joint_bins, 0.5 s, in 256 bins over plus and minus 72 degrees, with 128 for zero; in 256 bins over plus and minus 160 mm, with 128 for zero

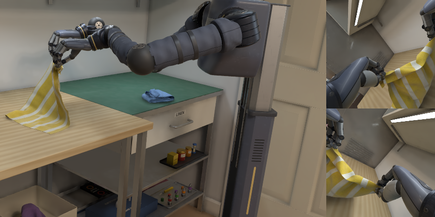R joints 35 26 -10 92 44 -57 -12, 694 -244 1027, 45 17 -88, 81 34 48, 0, tips 15 34 123, 21 46 124, 6 46 125, -13 47 122, -28 49 109. L joints 69 10 -79 90 5 -84 81, 649 -42 1027, 48 2 -88, -88 -6 -48, 0, tips 17 -49 123, 25 -57 125, 4 -54 124, -12 -51 122, -27 -53 109. Torso joints 732. Base. Camera 504 1500 1336, -16 -95 -28, -99 13 9

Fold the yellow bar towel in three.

130 117 136 146 87 127 155 0 128 128 128 128 128 128 128 128 128 128 128 128 128 128 128 140 135 132 119 128 169 117 0 128 128 128 128 128 128 128 128 128 128 128 128 128 128 128 127 128 128 128
